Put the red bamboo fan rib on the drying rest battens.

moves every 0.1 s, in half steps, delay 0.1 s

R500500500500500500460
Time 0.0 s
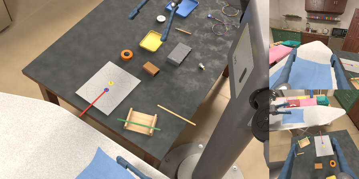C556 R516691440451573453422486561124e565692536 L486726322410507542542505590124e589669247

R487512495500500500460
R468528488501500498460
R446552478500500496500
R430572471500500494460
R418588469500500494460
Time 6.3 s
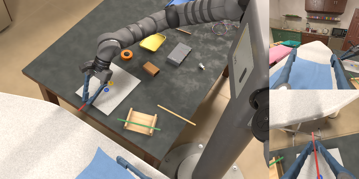C556 R460770416463581454422500563005e548727498 L486726322410507542542505590124e589669247

R551488489500542500500
R556488487500546500500e516506515
R557488485500548500500e495476524
R558488483500548500500e458414538
R558490483500546500500e425354540
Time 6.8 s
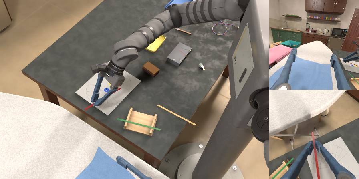C556 R471767413451581467444500583005e549726502 L486726322410507542542505590124e589669247

R556494487499544497500e400304520
R559500492500544496500e391272482
R560502499500546496500e394262436
R561504504501550496500e408282399
R557504507501552496500e428330381
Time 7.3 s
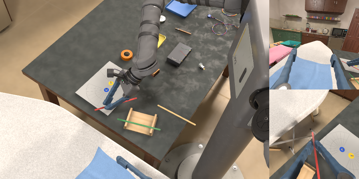C556 R483767409443580482472501596005e529685498 L486726322409507542542505590124e589669247

R559504503503552497500e448386378
R559502497503552497500e464436386
R563504492503552499500e471466391
R563506487501552498500e478486395
R563512487501548498500e484502402
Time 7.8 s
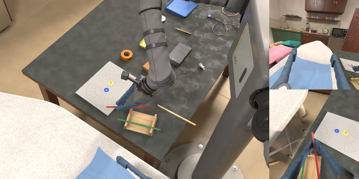C556 R495768409442581504507501600005e521670476 L486726322409507542542505590124e589669247

R563518485501544498500e487508405
R556528487501534498500e491508415
R545536489e494512431
R531540492
R519536496
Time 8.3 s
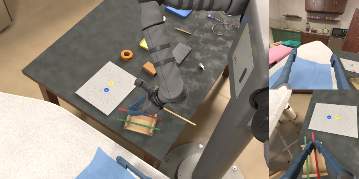C556 R505773406444581516528500596005e520672461 L486726322409507542542505590124e589669247

R509526499
R503514499500500500500
hold
hold
hold
R500500500500500500518
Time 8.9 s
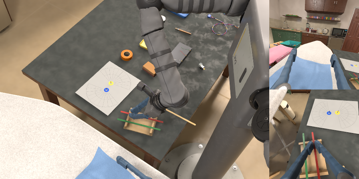C556 R506776406445582516528500596005e520675459 L486726322410507542542505590124e589669247

hold
hold
hold
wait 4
R500496500
R503478499
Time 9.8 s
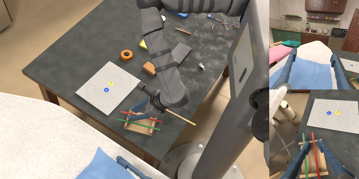C556 R506776406445582516528500596024e520675459 L486726322410507542542505590124e589669247

R509452499500500504500
R519422494504500512500e504424461
R531404491507500520500e511400427
R541396488508500524500e518398408
R547400488510500525500
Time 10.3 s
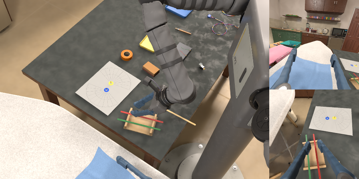C556 R511762405438576518528500596024e521661451 L486726322410507542542505590124e589669247

R545412489508500524500
R540428490507502520500
R526454493
hold
R504492500501500503500
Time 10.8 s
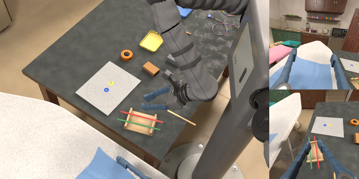C556 R518749403429567521528500596024e525650439 L486726322410507542542505590124e589669247

hold
hold
hold
hold
hold
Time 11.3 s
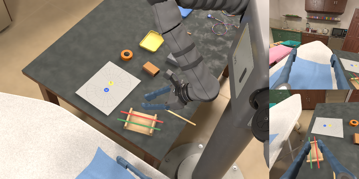C556 R518748403429567521528500596024e525650439 L486726322410507542542505590124e589669247

hold
hold
hold
hold
hold
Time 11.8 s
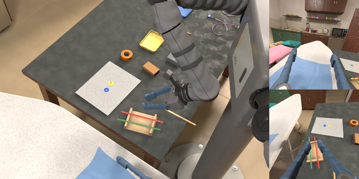C556 R518748403429567521528500596024e525650439 L486726322410507542542505590124e589669247

done
